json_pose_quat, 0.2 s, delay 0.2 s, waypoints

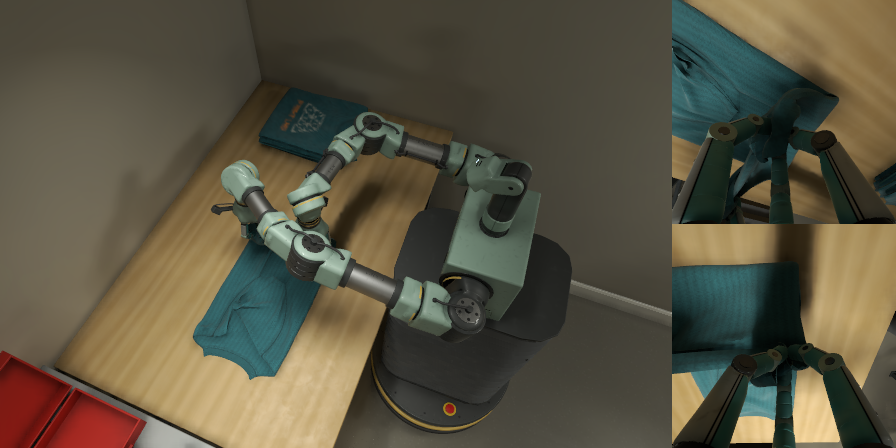R 462 97 133, -1 -1 -100, -86 52 0, 4, tips 0 -3 147, 8 8 147, -13 8 141. L 645 93 133, 0 0 -100, 85 -52 0, 1, tips 0 0 145, 15 -7 141, -2 -9 146. Base. Camera 132 686 1297, 22 -50 -84, -93 -36 -3
{"right": {"position": [0.462, 0.097, 0.133], "rotation": [0.005, 0.491, -0.871, 0.001], "gripper": 0.004, "thumb": [0.000, -0.003, 0.147], "index": [0.008, 0.008, 0.147], "middle": [-0.013, 0.008, 0.141]}, "left": {"position": [0.645, 0.093, 0.133], "rotation": [0.000, -0.871, -0.491, 0.001], "gripper": 0.001, "thumb": [0.000, 0.000, 0.145], "index": [0.015, -0.007, 0.141], "middle": [-0.002, -0.009, 0.146]}, "base": [0.000, 0.000, 0.000]}

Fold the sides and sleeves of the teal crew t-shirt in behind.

{"right": {"position": [0.462, 0.098, 0.132], "rotation": [0.004, 0.491, -0.871, -0.001], "gripper": 0.028, "thumb": [0.000, 0.026, 0.124], "index": [-0.027, -0.015, 0.114], "middle": [0.007, -0.004, 0.126]}, "left": {"position": [0.645, 0.094, 0.133], "rotation": [0.002, -0.869, -0.494, 0.000], "gripper": 0.028, "thumb": [0.000, -0.025, 0.125], "index": [-0.007, 0.004, 0.126], "middle": [0.029, 0.017, 0.114]}, "base": [0.000, 0.111, 0.001]}
